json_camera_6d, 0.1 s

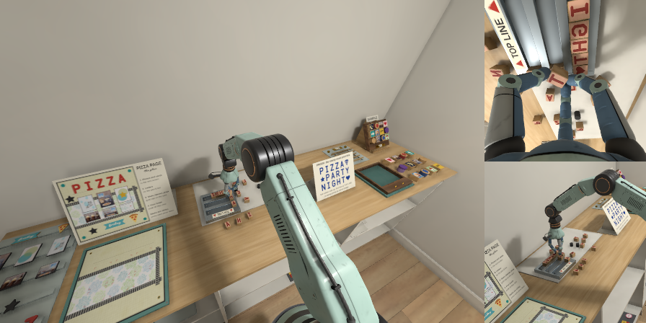R -65 151 868, -1 79 61, 28 -59 76, 19, tips 0 -34 146, 8 6 146, -8 6 146. Base. Camera 736, 0 -79 -62
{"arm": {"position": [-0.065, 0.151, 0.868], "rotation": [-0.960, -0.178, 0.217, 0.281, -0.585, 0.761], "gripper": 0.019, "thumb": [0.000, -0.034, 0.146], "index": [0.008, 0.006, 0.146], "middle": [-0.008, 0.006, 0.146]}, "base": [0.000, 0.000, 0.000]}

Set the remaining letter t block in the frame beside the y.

{"arm": {"position": [-0.078, 0.157, 0.864], "rotation": [-0.995, 0.056, -0.081, -0.099, -0.607, 0.789], "gripper": 0.004, "thumb": [0.000, -0.025, 0.144], "index": [0.006, 0.001, 0.144], "middle": [-0.006, 0.001, 0.144]}, "base": [0.000, 0.000, 0.000]}
